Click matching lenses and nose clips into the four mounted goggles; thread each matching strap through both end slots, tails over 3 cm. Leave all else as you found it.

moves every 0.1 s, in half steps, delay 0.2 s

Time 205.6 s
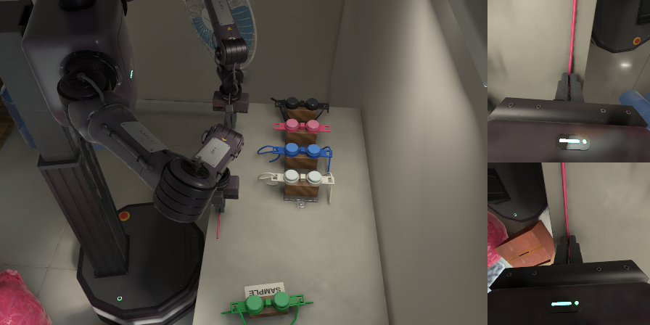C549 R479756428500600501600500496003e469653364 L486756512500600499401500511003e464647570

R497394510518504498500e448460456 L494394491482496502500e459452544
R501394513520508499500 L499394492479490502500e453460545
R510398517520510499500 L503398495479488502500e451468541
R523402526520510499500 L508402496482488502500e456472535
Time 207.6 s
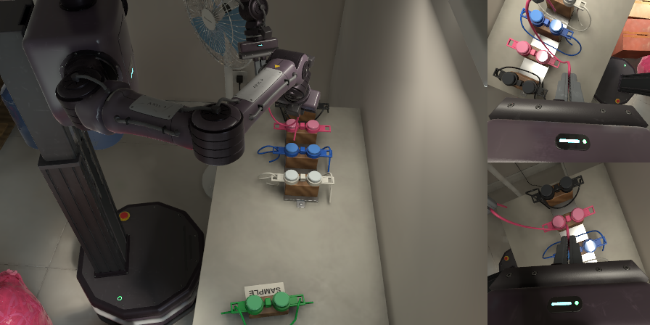C549 R540715484518587546593500464003e486641390 L512715508514587452404500472003e445639589

R574500565501510498500 L530502502500488500500
R574504562501510498500 L530502499498488499500
R570522557501510498500e505516621 L527508500500488497500
R560540550498510499500 L524516500501490498500
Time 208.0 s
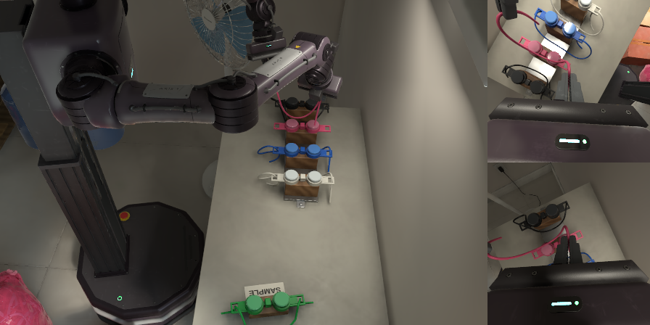C549 R559716500521587545590501456003e491643412 L520716509519586453408500462003e448639587

R538546529500508497500 L514512500500492500500
R513546509501506498500 L506502499500494500500
R501528496501504498500
R496508495
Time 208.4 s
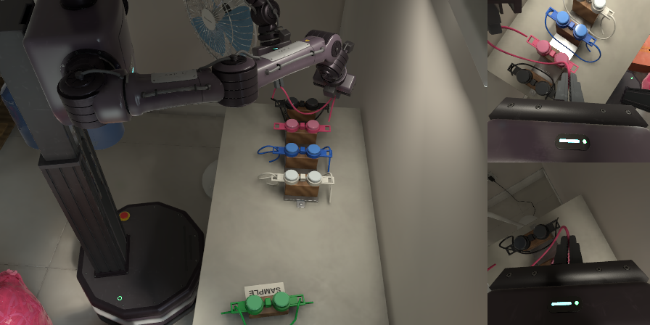C549 R567725507524587544588500452003e490649430 L523718510522586454410500457003e449641586

hold
R495500497 L497500500500498500500
hold
hold
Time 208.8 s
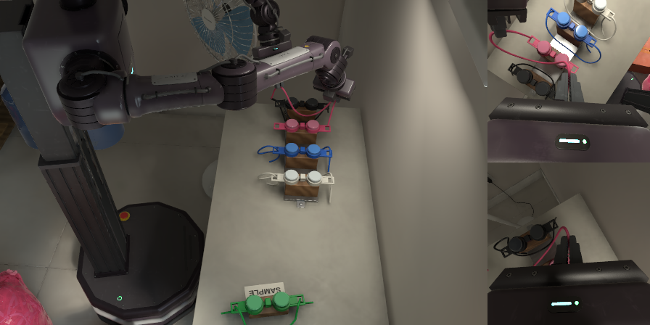C549 R567727506525586544587500451003e490650430 L523718509522586455410500456003e449641586

hold
hold
R495498494 L496498495
R493498493 L497496493
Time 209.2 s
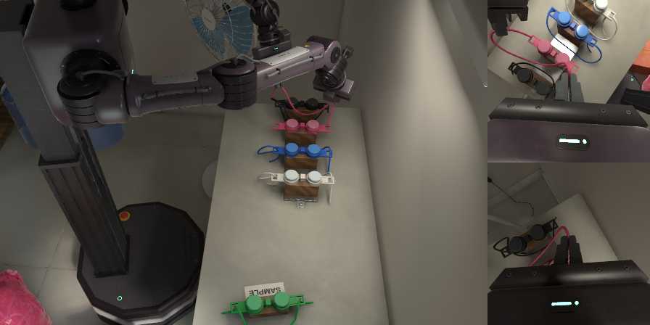C549 R567727506525587544587500451003e490650430 L523718509522586455410500456003e449641586

hold
L498498496
hold
hold
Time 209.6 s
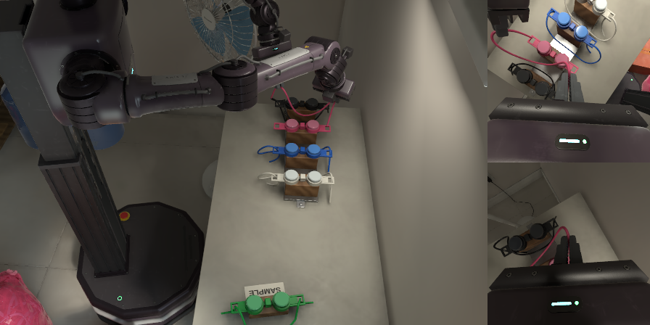C549 R566727506525587544587500451003e491650429 L523718509522586455410500456003e449641586

hold
hold
R497500498
R496502499
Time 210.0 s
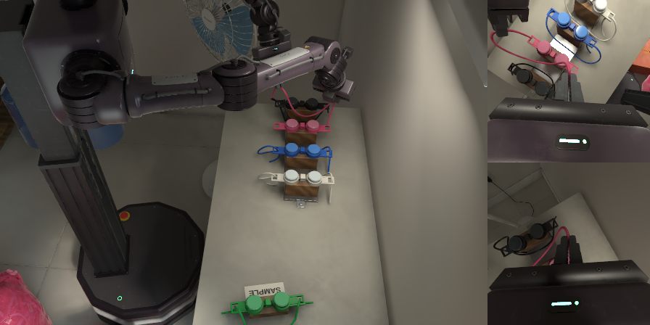C549 R566727506525587544587500451003e491650429 L523718509522586455410500456003e449641586

R496504502
R496506502
R494514498
R495522494
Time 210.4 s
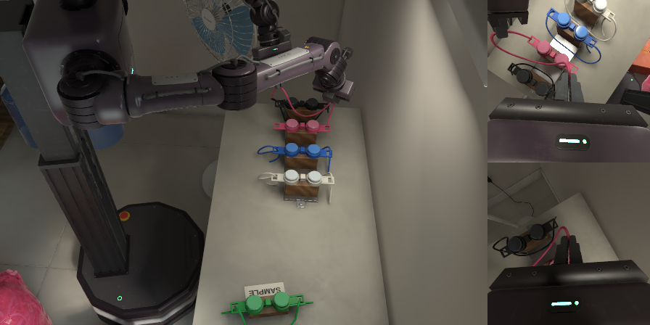C549 R566728507525587544587500451003e490651430 L523718509522586455410500456003e449641586

R494530488
R492538484
R488544482
R487544481
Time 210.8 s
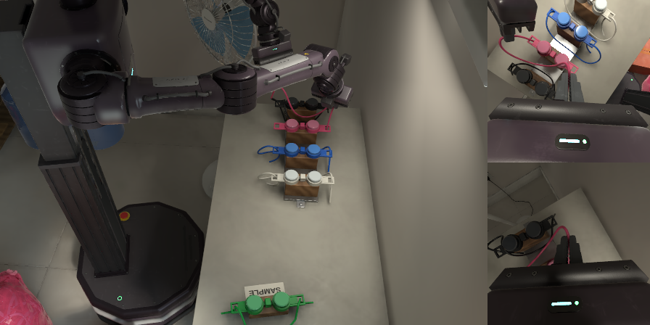C549 R566736505525587544587500451003e490654429 L523718509522586455410500456003e450641586

R487538481
R490526483
R494512488
R495502494
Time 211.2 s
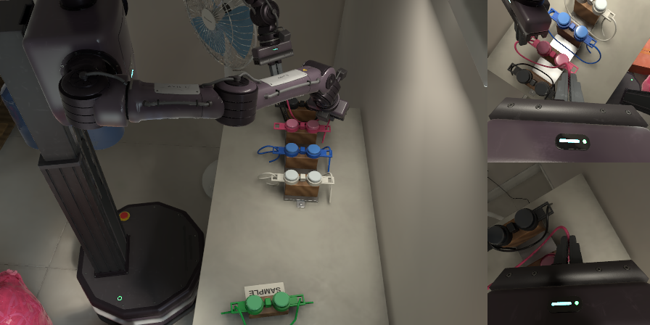C549 R564744502525587544587500451003e490659425 L523718509522586455410500456003e449641586

hold
hold
hold
hold
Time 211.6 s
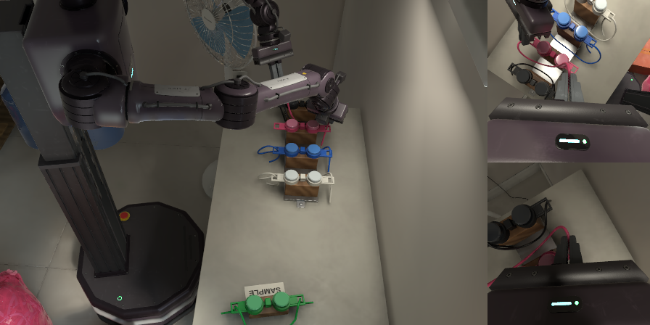C549 R564744501525587544587500451003e490659425 L523718509522586455410500456003e449641586

hold
R497498500
hold
hold
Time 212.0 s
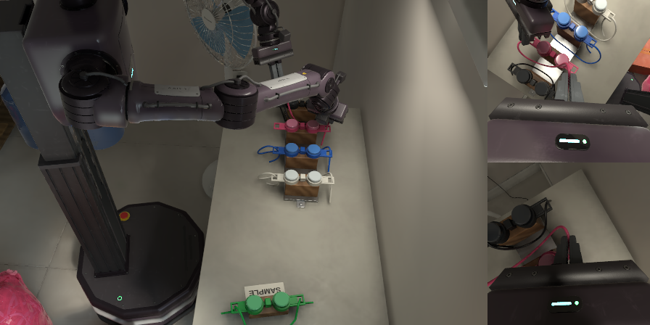C549 R564744502525587544587500451003e490659425 L523718509522586455410500456003e449641586

hold
hold
R496498495500500500511
hold
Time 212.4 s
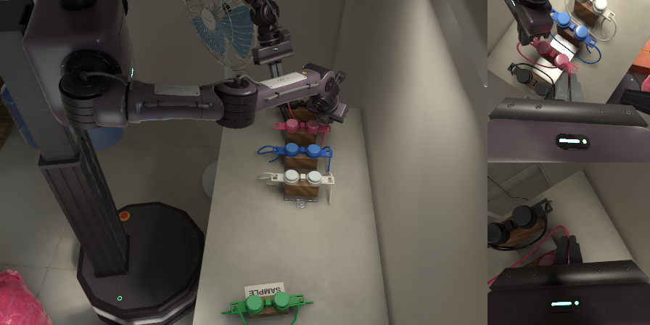C549 R564744502525587544587500451003e490659425 L523718509522586455410500456003e449641586

hold
hold
hold
hold
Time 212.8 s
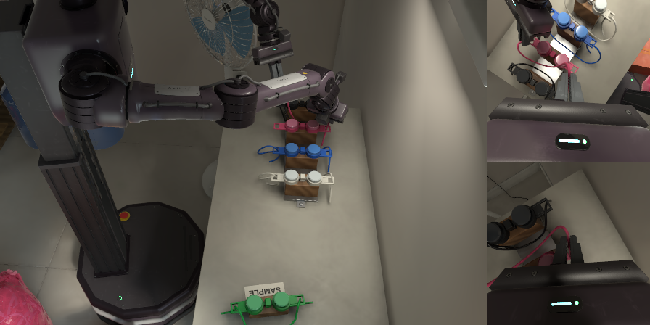C549 R564744501525587543587500451014e490659425 L523718509522586455410500456003e449641586

R495494497
R493478490
R488456482
R489430480496500502500e504454483
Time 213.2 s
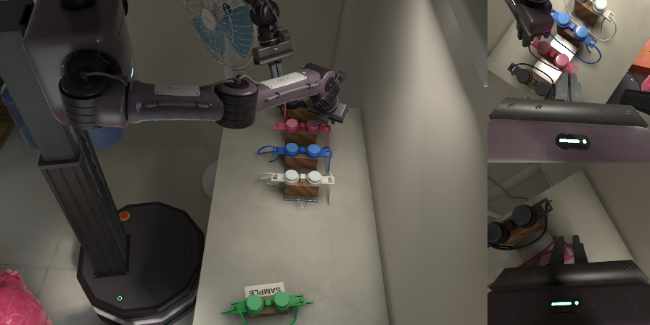C549 R563741500525587543587500451014e491658423 L523718509522586455410500456003e449641586

R489414480491500506540
R486424461487500508540
R479448433484500508540 L498498496
R476468409480500511540 L502498472e520496482
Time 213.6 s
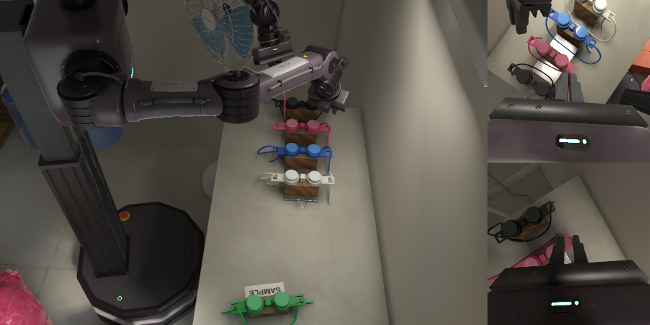C549 R561727495522590538587500451014e492647418 L523718509522586455410500456003e449641586

R474484398478500514540 L508500444e536496467
R473496393478500514540 L513510423e549502451
R473500395479500512527 L515520413
R472502397479500512500 L511534436
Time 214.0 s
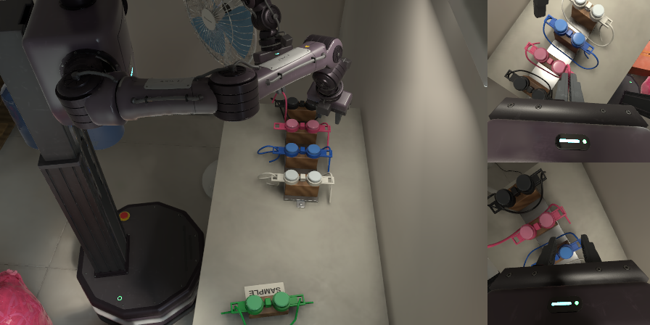C549 R555722471513597522587500451064e491640410 L525719496522587455410500456003e456640580

R471500399479500512500 L504542471
R472500402480500511500e493482478 L497530493
R473498407481500509500
R477498422484500508500
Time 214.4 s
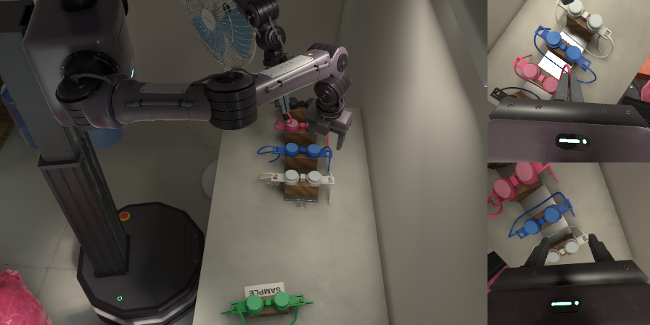C549 R550723449504600507587500451069e489636401 L527727489522586455410500456003e461644573

R483500441490500507500e499490502
R490500469494500505500
R496498492
R497498500
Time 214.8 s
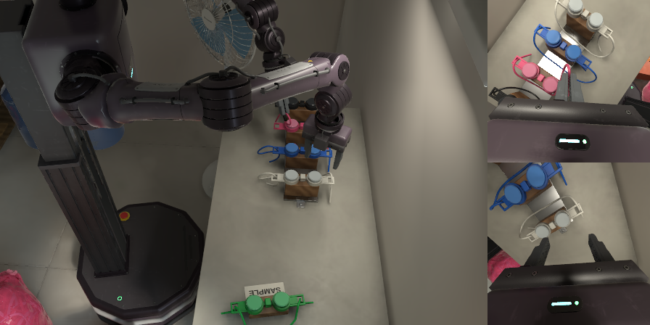C549 R547723439500600500587500451069e487633398 L527726489522586455410500456003e461645574

hold
hold
hold
hold
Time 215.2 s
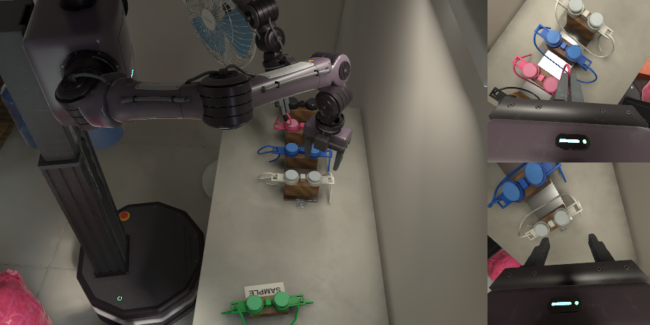C549 R547723439500600500587500451069e487633398 L527726489522586455410500456003e461644574

R498498503 L499500502
hold
hold
R496500499 L497498500
hold
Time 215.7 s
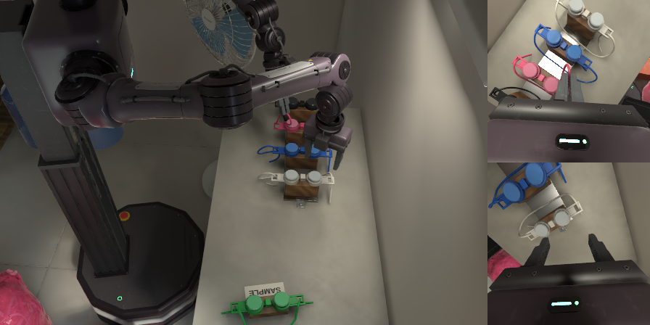C549 R548722439500600500587500451069e488633399 L527727490522586455410500456003e461645574

hold
L498500499
L500502500
L500504500
L500506500
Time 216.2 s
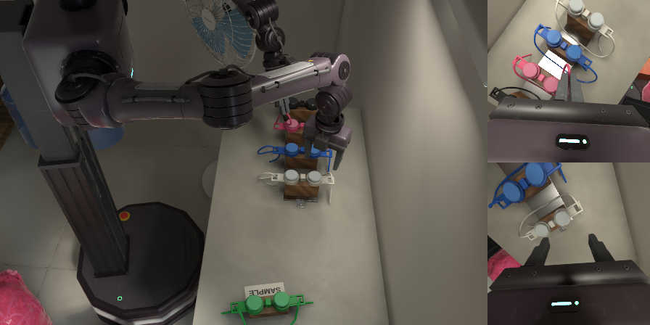C549 R547723439500600500587500451069e487633399 L527727490522586455410500456003e461645573

L497514500
L496524502
L494532505
L492538511
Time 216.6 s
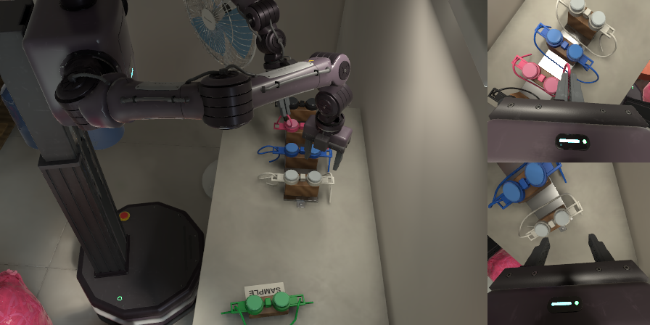C549 R547723439500600500587500451069e487633399 L527730490522586455410500456003e462647573

L490544517
L487546518e502518501
L488540516
L491526513
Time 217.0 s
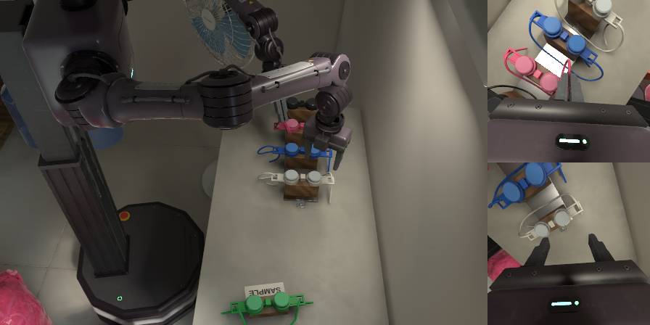C549 R547723439500600500587500451069e487633399 L525740493522586455410500456003e461651574

L493512507
hold
hold
hold
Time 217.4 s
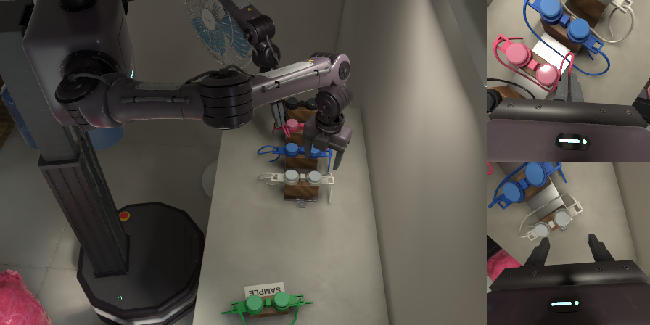C549 R547723439500600500587500451069e487633399 L524744495522586455410500456003e460652575

hold
L498498499500500500511
hold
hold
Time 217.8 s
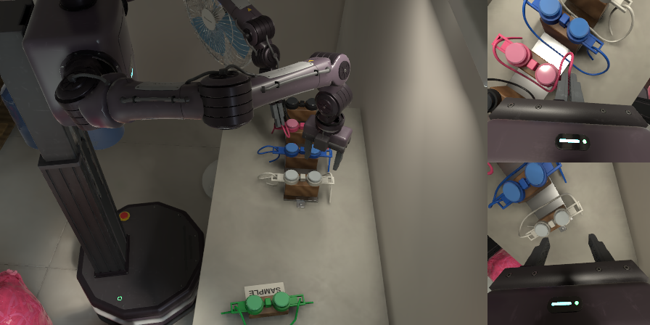C549 R547723439500600500587500451069e487633399 L524744494522586455410500456003e460652575

hold
hold
hold
L498496503
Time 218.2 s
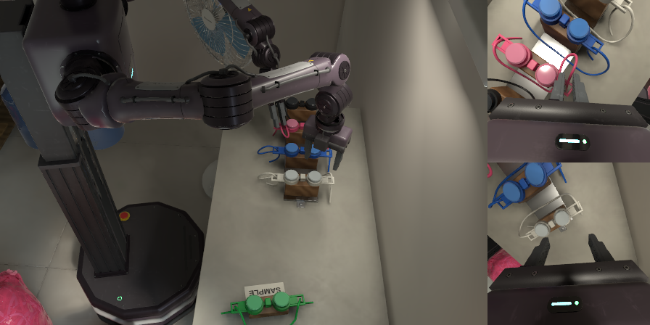C549 R547723439500600500587500451069e487633399 L524744494522586455410500456014e460652575

L493480510
L490458515502500501500
L491440516511500505500
L492430514522502511540
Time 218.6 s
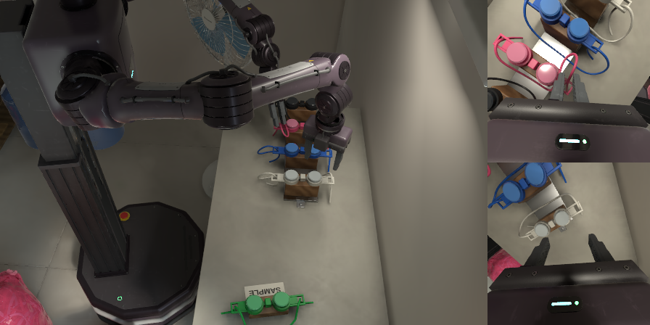C549 R548723439500600500587500451069e487633399 L524741496522587455410500456014e459650577

L495432514528500512540e527438458
L498442516530500514540
L499462522528500515540
L500480524528500515538
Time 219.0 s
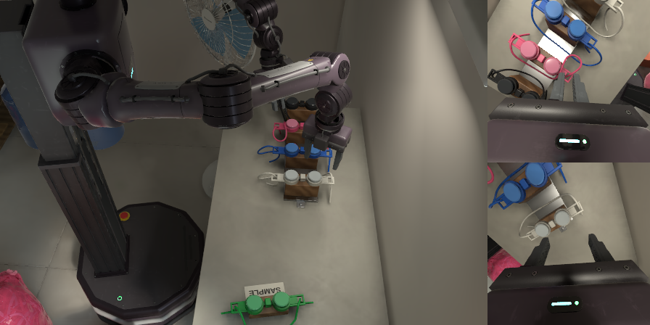C549 R547723439500600500587500451069e488633399 L523726500514595472410500456032e463638571

L500490527528500512500
L499494526526500511500
L499496522522500511500
L498496516516500509500
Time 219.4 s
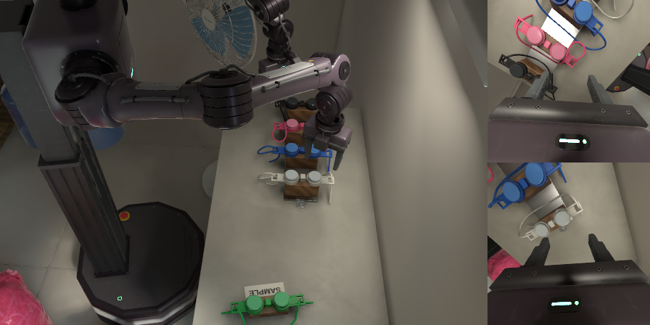C549 R547723439500600500587500451069e488633399 L523723506504600493410500456070e468632559

L497498510
hold
hold
hold
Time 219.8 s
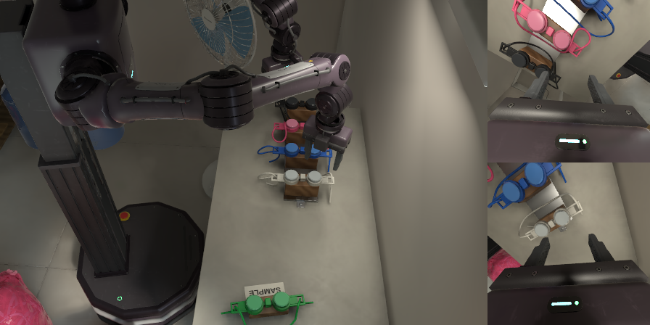C549 R547723439500600500587500451069e487633399 L524723508500600500410500456070e469631555

hold
hold
hold
hold
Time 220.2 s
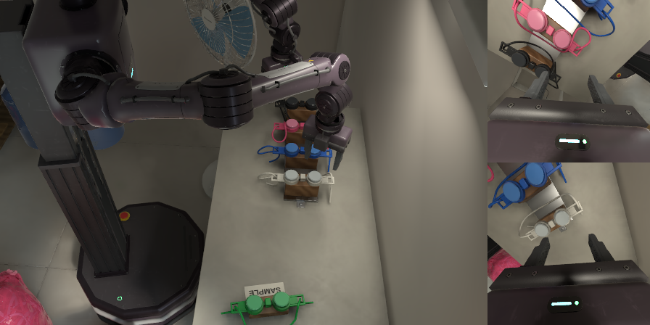C549 R547723439500600500587500451069e487633399 L524723508500600500410500456070e469631555

hold
hold
hold
hold
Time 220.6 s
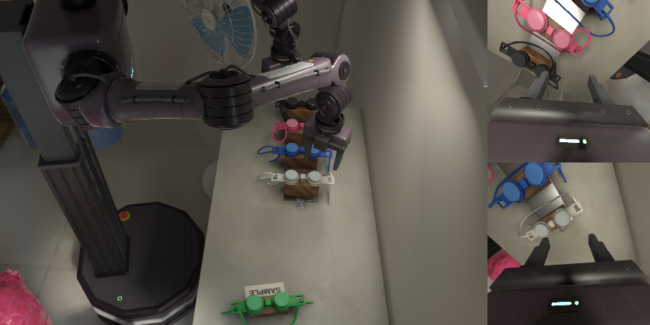C549 R547723439500600500587500451069e487633399 L524723508500600500410500456070e469631555

hold
hold
hold
hold
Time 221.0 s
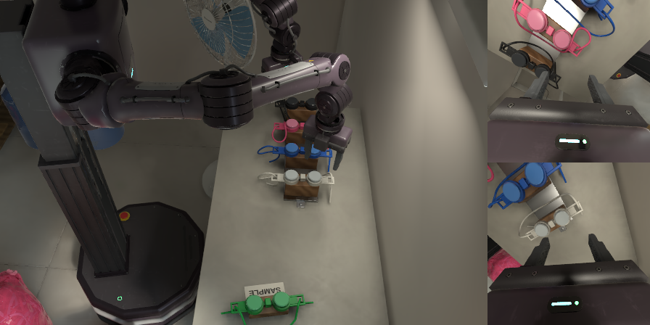C549 R547723439500600500587500451069e487633399 L524723508500600500410500456070e469631555

done
